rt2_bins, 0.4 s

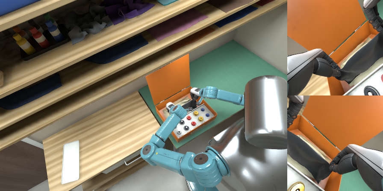R 469 -87 131, 0 0 -100, 100 -2 0, 0, tips 16 41 125, 21 54 126, 4 51 126. L 468 110 131, 0 0 -100, -100 2 0, 0, tips 13 -39 126, 20 -53 126, 3 -53 128. Base. Camera 27 399 1178, 54 -15 -83, -49 -86 -16

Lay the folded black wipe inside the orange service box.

0 133 128 120 128 126 128 255 128 128 128 128 128 128 128 128 128 135 128 121 130 126 126 255 128 128 128 128 128 128 128 128 128 128 128 128
